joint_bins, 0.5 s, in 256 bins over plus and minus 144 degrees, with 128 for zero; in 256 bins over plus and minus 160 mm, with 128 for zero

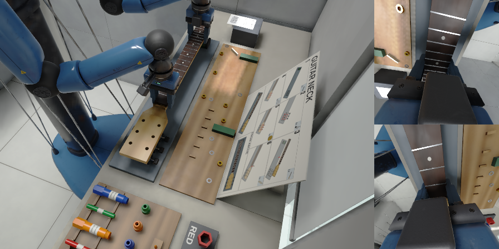R joints -30 3 109 0 -112 -60, 396 -37 87, 0 0 -100, 100 -1 0, 44. L joints 18 -2 114 0 -112 -108, 399 320 87, 0 0 -100, -100 1 0, 54. Torso joints 725. Base. Camera 631 -537 742, -16 55 -82, 94 33 3

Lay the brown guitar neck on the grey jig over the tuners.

127 127 129 128 128 129 92 128 127 128 128 129 128 119 128 128 128 128
